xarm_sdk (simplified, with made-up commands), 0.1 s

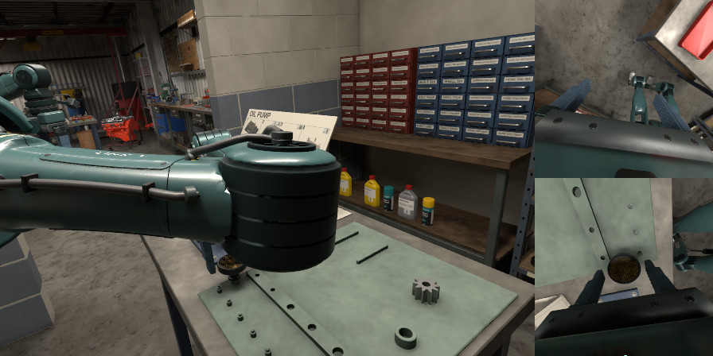R 358 -262 56, 0 0 -100, -91 40 0, 71. L 337 318 214, 0 0 -100, 0 -100 0, 110. Base. Camera 11 -631 376, 75 57 -33, 58 -81 -10
right.set_servo_cartesian([357.6, -261.8, 55.6, 179.8, -0.1, -113.9])
right.set_gripper_position(547)
left.set_servo_cartesian([336.7, 318.4, 213.6, 180.0, 0.1, 0.0])
left.set_gripper_position(850)
base.move(0.0, 0.0, 0.0)

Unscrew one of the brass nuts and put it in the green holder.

right.set_servo_cartesian([364.5, -248.8, 76.6, 179.8, -0.1, -126.9])
right.set_gripper_position(238)
left.set_servo_cartesian([336.8, 318.5, 213.5, 180.0, 0.1, 0.0])
